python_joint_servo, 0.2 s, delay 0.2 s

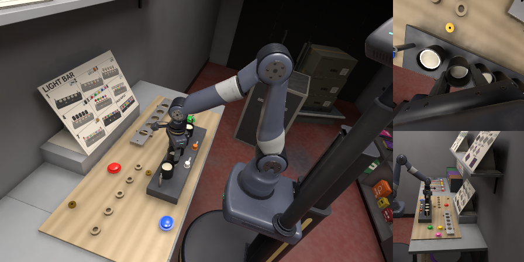R joints -7 25 103 0 53 -33, 431 43 124, -1 -1 -100, 64 -76 0, 55. Torso joints 538. Base. Camera 266 674 795, 11 -77 -63, -95 -28 17
arm.servo_j([-0.116, 0.433, 1.792, -0.006, 0.922, -0.581])
arm.gripper.move(0.055)
torso.move(0.538)
base.move(0.000, 0.000, 0.000)

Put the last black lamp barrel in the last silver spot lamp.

arm.servo_j([-0.115, 0.468, 1.809, -0.006, 0.868, -0.581])
arm.gripper.move(0.041)
